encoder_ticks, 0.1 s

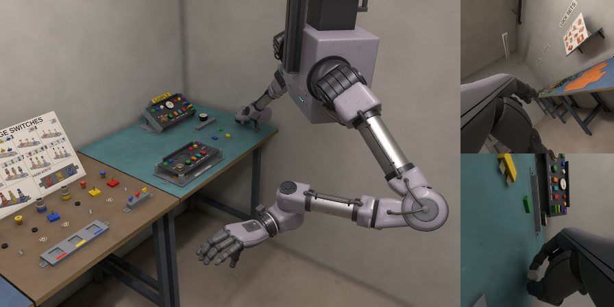R joints -29 49 47 112 26 -74, 71 -850 22, -18 -72 -67, 90 -40 19, 4, tips 14 33 124, 22 60 125, 5 43 66, -12 41 58, -27 38 53. L joints -38 49 136 141 53 -96, 379 374 228, 60 22 -77, -72 -26 -64, 96, tips 15 12 123, 26 -105 124, 5 -106 125, -16 -106 122, -40 -102 103. Torso joints 605. Base. Camera 487 1156 981, -15 -86 -49, -99 17 1
1717,2608,2583,3318,2340,1211,4,14,33,124,22,60,125,5,43,66,-12,41,58,-27,38,53,1614,2606,3600,3648,2654,955,96,15,12,123,26,-105,124,5,-106,125,-16,-106,122,-40,-102,103,605,0,0,2048

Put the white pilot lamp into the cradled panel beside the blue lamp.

1678,2630,2626,3382,2354,1180,0,17,45,120,21,49,121,5,44,64,-11,41,57,-27,39,52,1614,2606,3600,3647,2654,955,96,15,12,123,26,-105,124,5,-106,125,-16,-106,122,-40,-102,103,605,0,0,2048
